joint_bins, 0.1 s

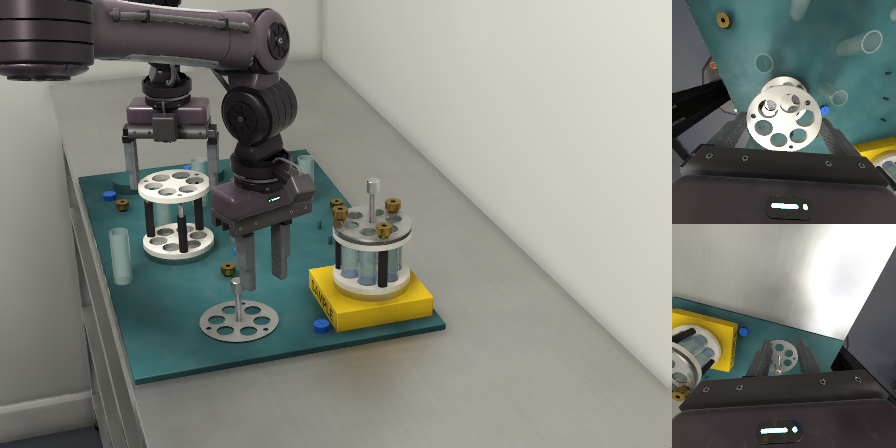R joints 123 60 -133 107 -72 11 23, 450 -334 132, -1 0 -100, -94 -34 1, 35. L joints 108 11 -111 105 -68 12 73, 405 -6 122, 0 -1 -100, 94 -35 0, 103. Torso joints 821. Base. Camera 173 -1420 748, 29 85 -44, 95 -32 0

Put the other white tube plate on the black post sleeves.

128 128 128 128 128 128 128 82 128 128 128 128 128 128 128 218 128 128 128 128
